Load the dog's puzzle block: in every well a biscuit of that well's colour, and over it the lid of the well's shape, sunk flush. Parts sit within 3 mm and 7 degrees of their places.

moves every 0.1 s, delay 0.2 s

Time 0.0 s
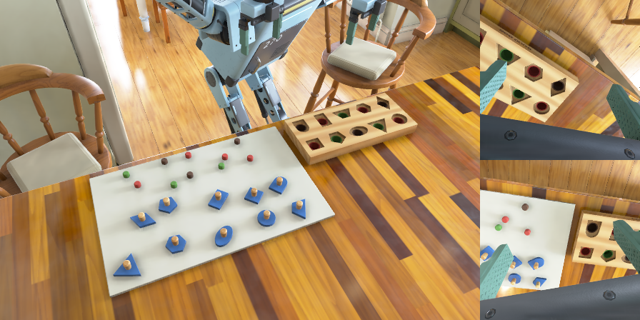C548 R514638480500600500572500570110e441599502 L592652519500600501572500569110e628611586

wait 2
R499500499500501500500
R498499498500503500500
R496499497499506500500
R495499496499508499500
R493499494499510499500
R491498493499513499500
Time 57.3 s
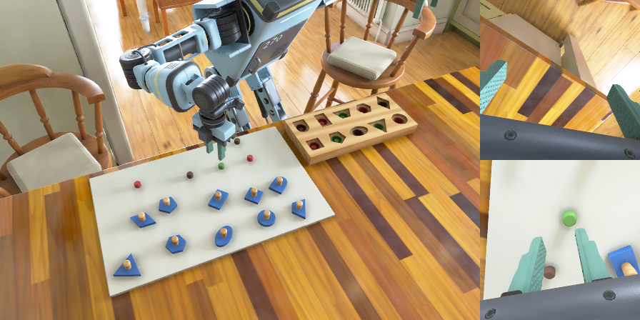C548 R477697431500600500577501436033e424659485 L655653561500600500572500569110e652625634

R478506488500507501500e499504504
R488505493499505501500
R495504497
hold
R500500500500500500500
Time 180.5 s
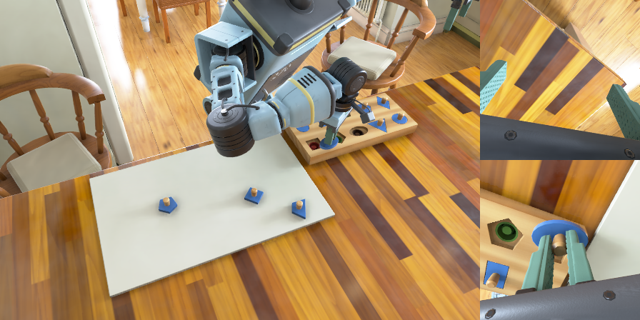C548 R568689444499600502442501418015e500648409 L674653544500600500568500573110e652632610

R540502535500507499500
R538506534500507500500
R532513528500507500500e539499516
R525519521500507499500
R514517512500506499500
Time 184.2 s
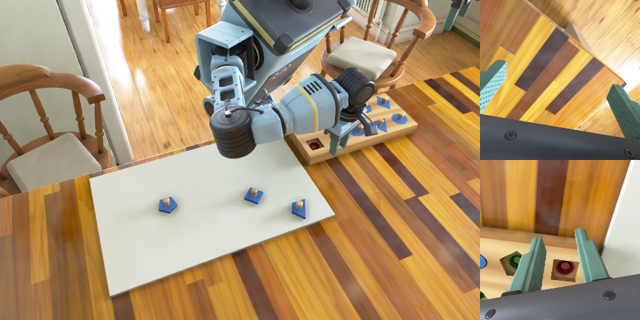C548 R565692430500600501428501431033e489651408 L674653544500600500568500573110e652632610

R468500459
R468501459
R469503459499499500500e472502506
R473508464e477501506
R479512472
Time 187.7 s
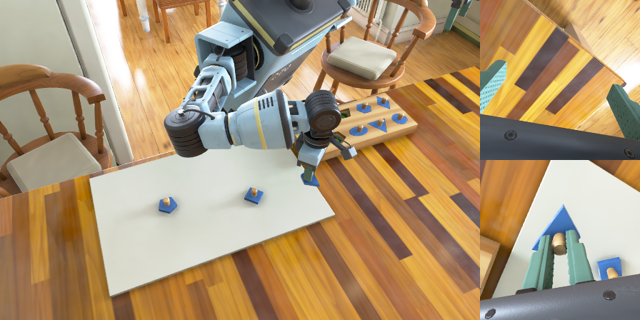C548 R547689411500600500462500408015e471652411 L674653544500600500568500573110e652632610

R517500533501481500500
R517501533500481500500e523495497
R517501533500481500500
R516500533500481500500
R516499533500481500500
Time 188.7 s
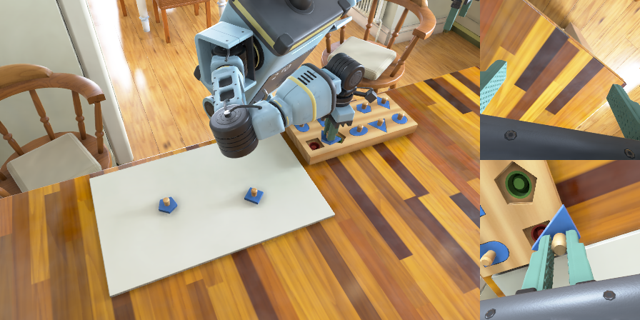C548 R564689446500600501530501405015e496649409 L674653544500600500568500573110e652632610

R516500532500481500500
R517501533501481500500
R517501533501481500500
R517500533500481500500
R517501533500481500500
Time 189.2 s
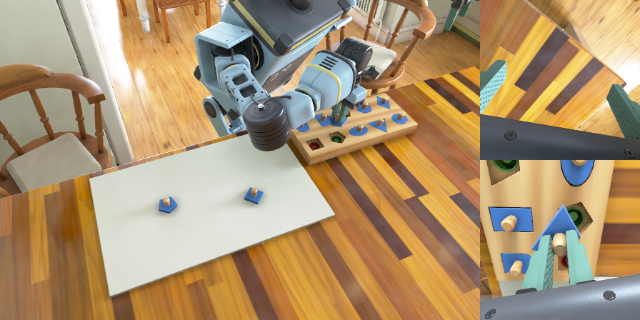C548 R574689467500600501565501424015e519647413 L674653544500600500568500573110e652632610

R516505533500481500500
R515509531501481500500
R513514525501481500500e523504513
R509517517500482500500e516507509
R505515509500486499500
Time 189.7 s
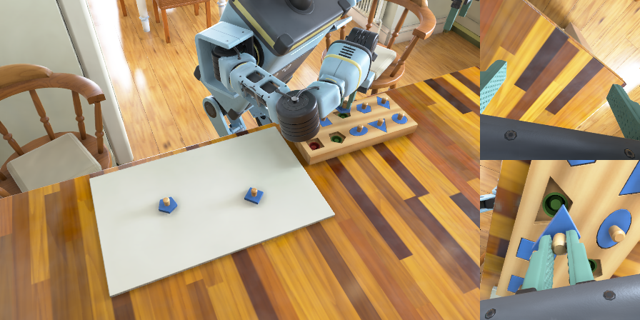C548 R582691483499600502586501450015e534648420 L674653544500600500568500573110e652632610

R502511503501490500500
R500505501500494500500
hold
hold
R500500499
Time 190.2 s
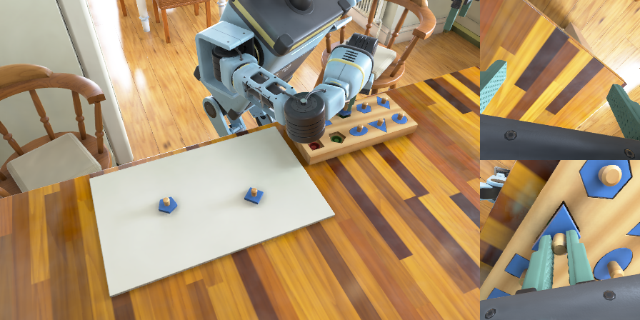C548 R584697487500600502595501468015e539652423 L674653544500600500568500573110e652632610

R500501499
R499503499
R499506499
R500508499
R500508500
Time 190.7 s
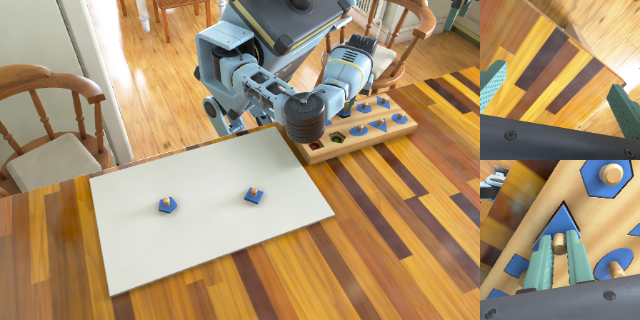C548 R583699486500600501595500468015e539652423 L674653544500600500568500573110e652632610

R500507500
R500507500
hold
hold
R500501500500500500513
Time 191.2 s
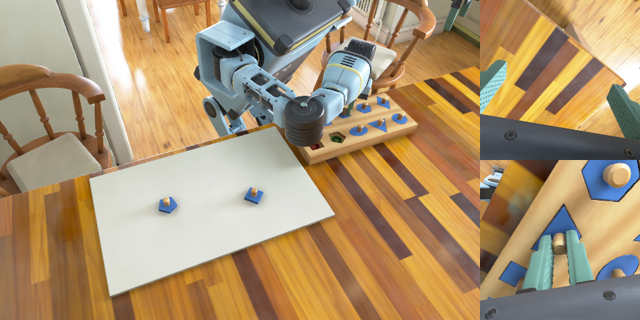C548 R583702486500600502595501468015e538654423 L674653544500600500568500573110e652632610

hold
hold
hold
R500498500
R500488500
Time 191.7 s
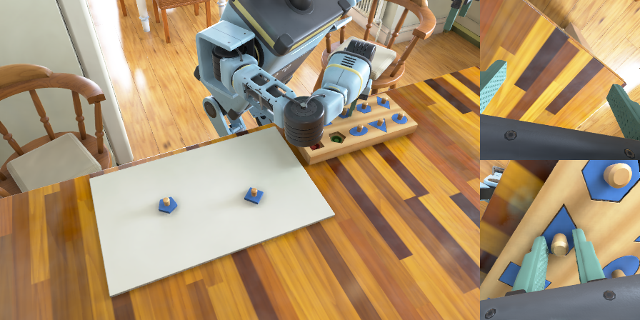C548 R583702486500600502595501468028e538655423 L674653544500600500568500573110e652632610

R498478497500501500505
R488477485500502500500
R476482470500502500500
R469489461500504500500
R466496459500505501500
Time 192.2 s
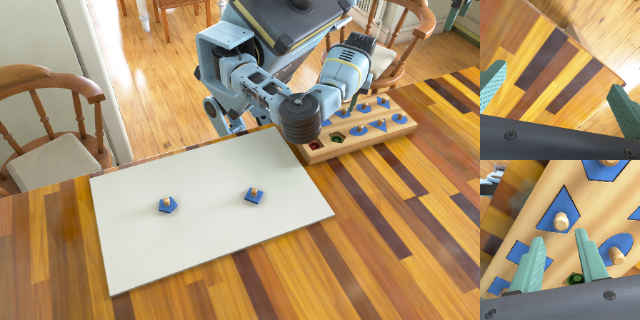C548 R578693479500600501594500466033e531650418 L674653544500600500568500573110e652632610

R464499460500505501500e444503480
R463500461500505500500e440503484
R462500461500506500500e440503490
R462500462500506501500e440505494
R461500463500506501500e438504499
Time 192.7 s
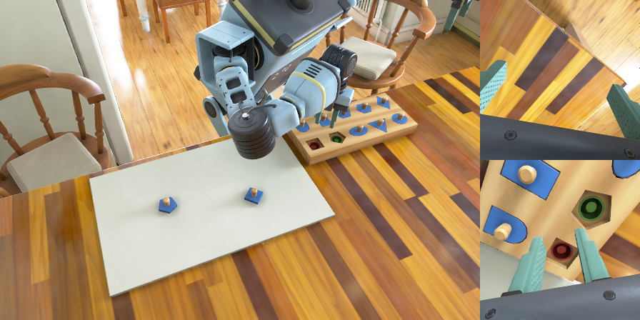C548 R559692457500600501590500456033e500652409 L674653544500600500568500573110e652632610

R460500464500506500500
R458500466500505500500
R457500467499505501500
R457500468499506501500
R457500469500506500500
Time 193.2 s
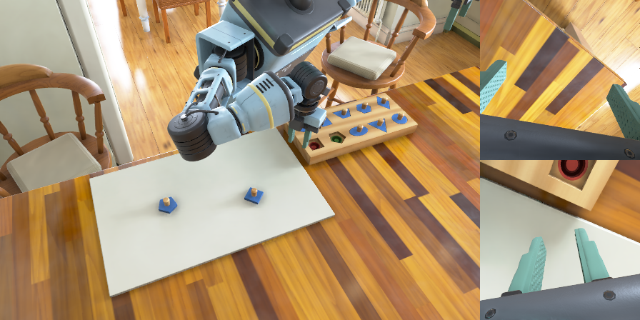C548 R536692437500600501585501447033e465655412 L674653544500600500568500573110e652632610

R455500471500505500500
R454500472500505500500
R454500473500506500500
R454500474500506501500
R452500475499506501500e466503533
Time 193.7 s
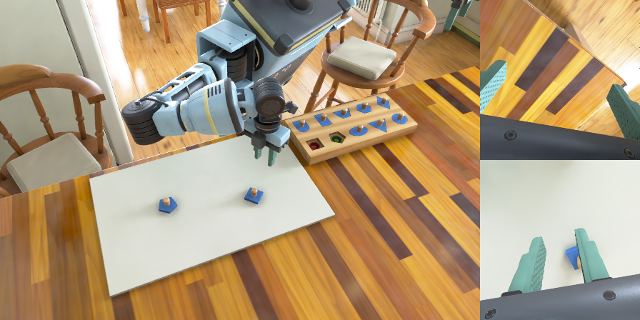C548 R511692421500600501579501438033e437656428 L674653544500600500568500573110e652632610

R451501476499506500500e471503534
R451501478500505500500e473501534
R450501479500505501500e477500532
R450500481500506500500e480492533
R450501482499506500500e483483533
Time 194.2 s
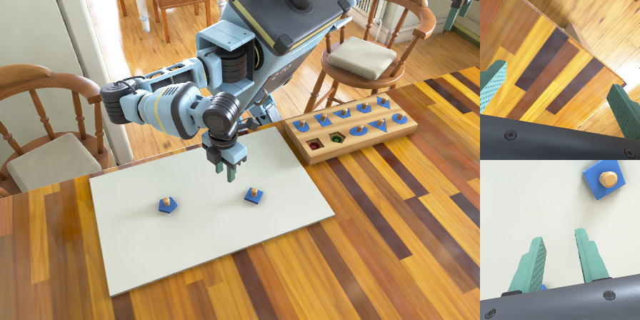C548 R484692408499600501572501430033e421656447 L674653544500600500568500573110e652632610

R449501483499506501500
R450502485499506501500
R455506487500506500500
R463509490500505500500
R477511494499504501500
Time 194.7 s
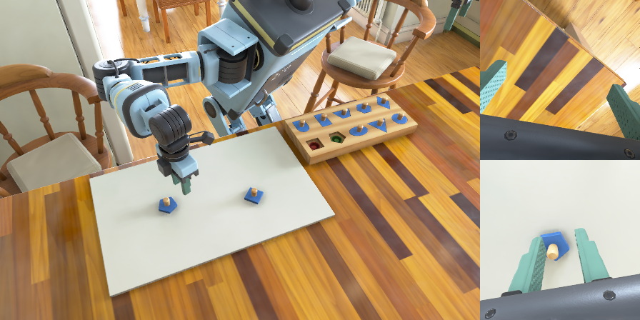C548 R457693399499600500563501423033e414651462 L674653544500600500568500573110e652632610

R489511497499503501500
R496506499
R499502500500501500500
hold
hold
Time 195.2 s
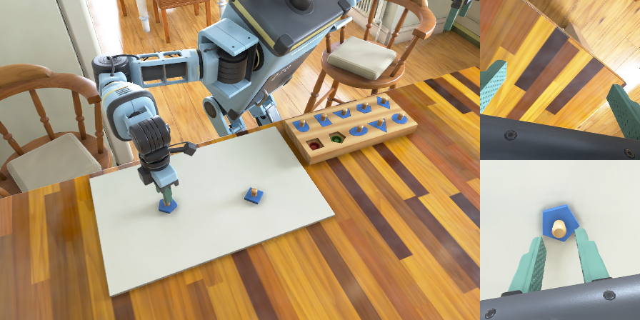C548 R450697397498600500560501420033e413651464 L674653544500600500568500573110e652632610

R502508501e499504501
R502517501e499506501
R501519501
R500515500
R500510500
